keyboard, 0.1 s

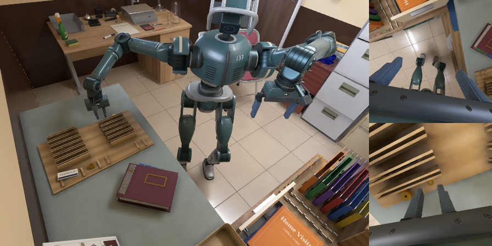R -392 828 801, 0 100 1, -89 0 -45, 29. L 333 469 506, 0 100 0, -100 0 -4, 110. Base. Camera 889, 6 73 69, 100 -8 0

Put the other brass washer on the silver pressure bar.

R> f9
